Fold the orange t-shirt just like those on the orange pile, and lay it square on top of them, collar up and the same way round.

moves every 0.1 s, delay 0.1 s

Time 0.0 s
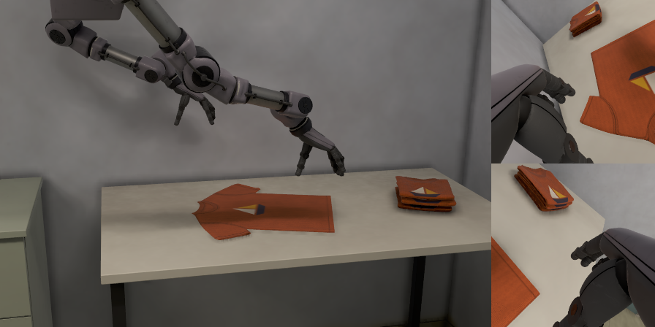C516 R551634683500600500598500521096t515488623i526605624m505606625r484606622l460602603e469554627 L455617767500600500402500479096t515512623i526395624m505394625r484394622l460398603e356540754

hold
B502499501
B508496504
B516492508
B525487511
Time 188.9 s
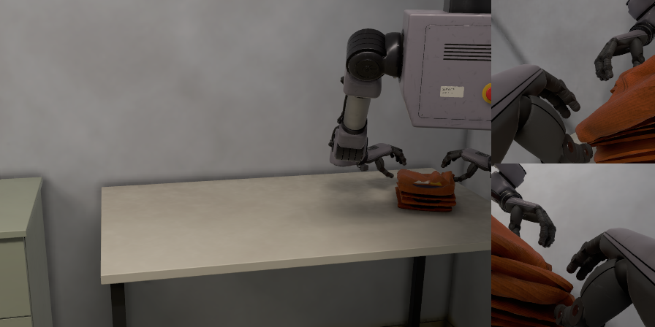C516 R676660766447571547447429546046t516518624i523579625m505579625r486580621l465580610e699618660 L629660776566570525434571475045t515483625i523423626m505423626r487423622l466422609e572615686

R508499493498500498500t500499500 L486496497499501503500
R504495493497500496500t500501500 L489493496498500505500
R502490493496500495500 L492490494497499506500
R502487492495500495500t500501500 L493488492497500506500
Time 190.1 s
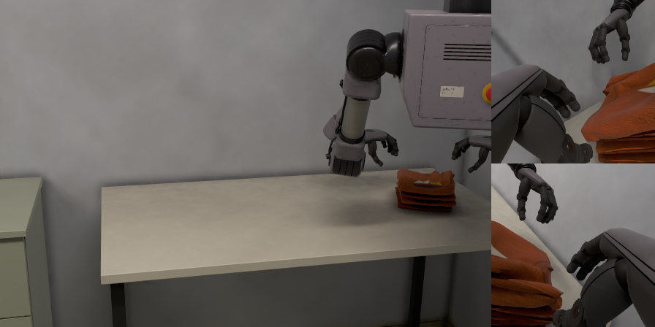C516 R682648757462586534435449557050t515514625i523579625m505579625r486580621l465580610e696623651 L619647767548586518420551470045t515483625i523423626m505423626r487423622l466422609e570623674

R496488497494500493500 L503490494497500508500
R496489497495500493500 L502491493497500508500
R496490496495500494500 L502491493497500508500
R496492496495500495500 L502492494497500507500
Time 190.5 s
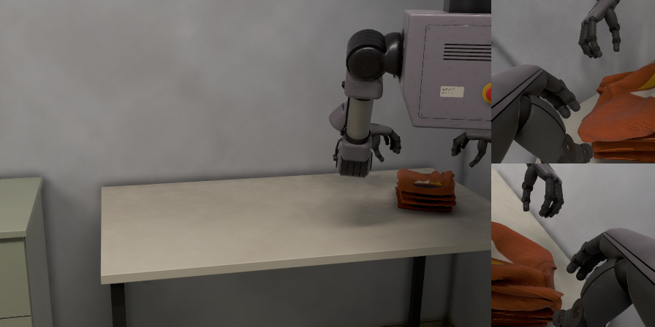C516 R680643755471592527431460561050t515514625i523579625m505579625r486580621l465580610e692623653 L620643764538592514414540468045t515483625i523423626m505423626r487423622l466422609e575623673

R495492497495500495500 L503492494497500506500
R495493498495500495500 L502494494498500506500
R496493498496500496500 L502494495498500506500
R497494498497500497500 L501496496498500505500
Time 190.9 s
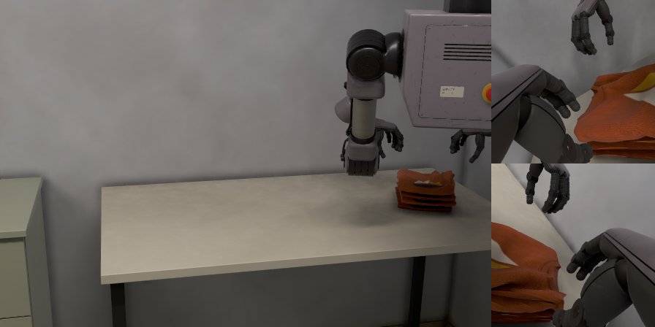C516 R679640753478595520429470563050t515514625i523579625m505579625r486580621l465580610e687622656 L621640761529595511411531466045t515483625i523423626m505423626r487423622l466422609e580623673

L501497497
R499499500499500499500
L500500500
hold
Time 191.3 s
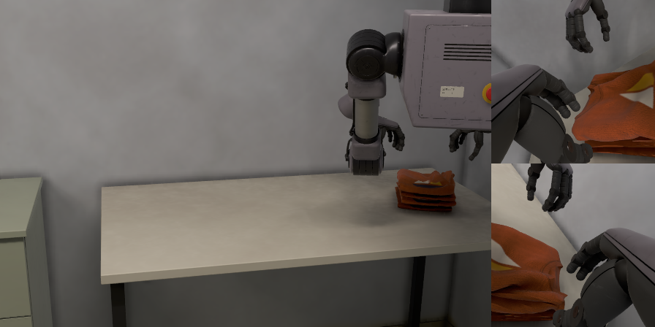C516 R678639753481597517428474564050t515514625i523579625m505579625r486580621l465580610e685622657 L621639760524597509410526466045t515483625i523423626m505423626r487423622l466422609e583622673

hold
hold
Lt504498500i500496500m500499500
Lt530483498i501484500m500488502r500495500
Lt549461485i504457490m500467502r498483500l498491499
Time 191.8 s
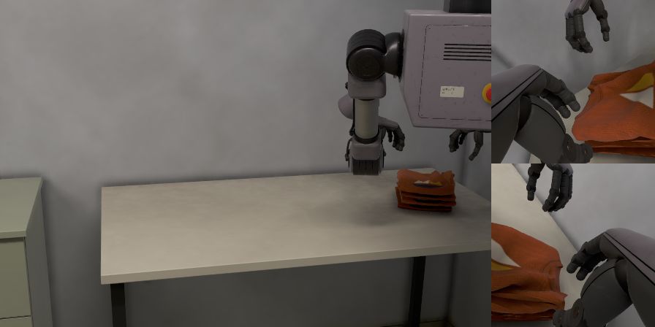C516 R678639753481597517428474564050t515514625i523579625m505579625r486580621l465580610e685621658 L621639760524597509410526466045t516483625i523423626m505423626r487423622l466422609e583622674

Lt548441468i506447479m500438487r495452491l495475492
Lt519434456i505453473m500440477r495447484l492465483
Lt491447463i503476482m500464481r495454477l493470482
Li501489490m500487490l495479484
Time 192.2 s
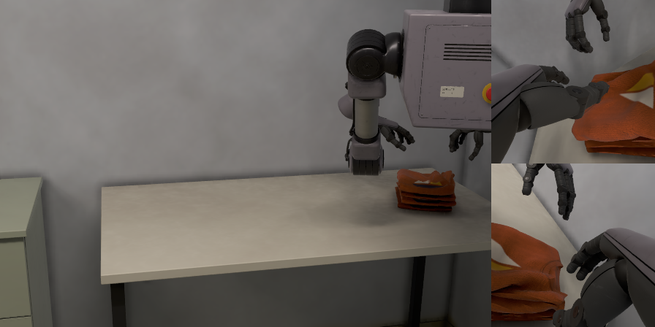C516 R678639753481597517428474564050t515514625i523579625m505579625r486580621l465580610e685622657 L621639760524597509410526466045t573427596i529369608m505365618r482380616l461400602e583622674

Lt488488493i501496495m500492492r499489490l498489490
Lt495496498
Rt505502500i500504500m500501500 Lm500496495
Rt530518498i502516499m500513502r500504501l500500499
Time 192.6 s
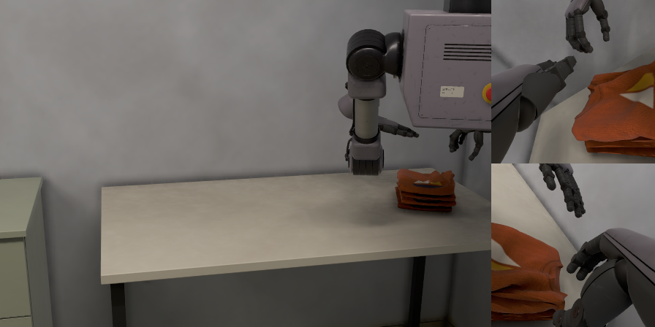C516 R678639753481597517428474564050t515514625i523579625m505579625r486580621l465580610e685622657 L621639760524597509410526466029t557397575i530358597m505348603r480355598l456378586e583622674

Rt550540486i504544488m500539499r498517501l498509498 Lt499499500
Rt549561468i506553478m500559487r496538495l495523492 Lt501500500
Rt520568456i505543475m500556477r495554480l493532484
Rt488556462m500536478r495545477l494528482
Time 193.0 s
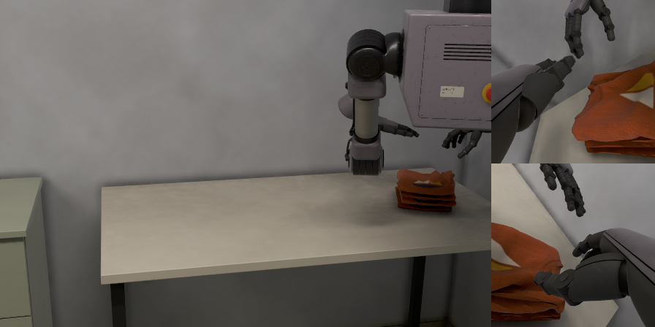C516 R678639753481597517428474564054t565549613i528620616m505616625r485598622l463590608e685622657 L621639760524597509410526466029t556396574i530357596m505347602r480355598l456378585e583622674

Rt482531479i501509490m500514489l496518486 Lt499500500
Rm500506495r499509491
Rt496503498m500503497r500503496l499506494
R501502499 L501501495500501500500
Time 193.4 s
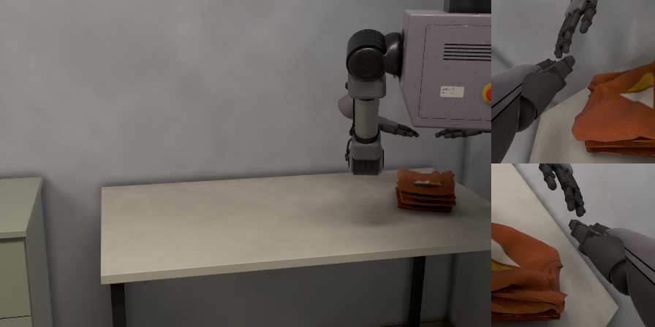C516 R678639753481597517428474564029t557602575i530642597m505652604r480643600l457619589e685622657 L621639760524597509410526466029t555396574i530357596m505347602r480355598l456378585e583622674

R503506496 L503504488500502499500
R505510494501500500500 L505507480500503498500
R505512493 L506509476500504498500
R506513492501501501500 L507511474501504498500
